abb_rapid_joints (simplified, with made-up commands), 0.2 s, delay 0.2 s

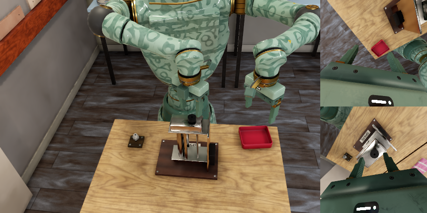R joints 122 10 -114 83 143 -89 137, 512 -27 267, 0 1 -100, 73 69 0, 55. L joints 104 32 -89 81 133 -117 29, 561 183 269, 0 0 -100, -86 -51 0, 84. Torso joints 302. Camera 1248 -108 955, -74 -2 -67, 6 99 -10
T_ROB_R: MoveAbsJ [122.3,10.3,-113.9,82.6,143.2,-89.4,136.8], v10, fine, tool0;
T_ROB_R: g_MoveTo 54.6;
T_ROB_L: MoveAbsJ [104.5,31.9,-88.6,81.4,133.3,-117.0,29.5], v10, fine, tool0;
T_ROB_L: g_MoveTo 84.0;
Set_torso [301.8];

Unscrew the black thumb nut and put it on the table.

T_ROB_R: MoveAbsJ [122.1,9.8,-113.9,81.7,143.3,-89.5,136.9], v20, fine, tool0;
T_ROB_R: g_MoveTo 51.6;
T_ROB_L: MoveAbsJ [104.3,31.9,-88.5,81.5,132.8,-116.9,29.0], v10, fine, tool0;
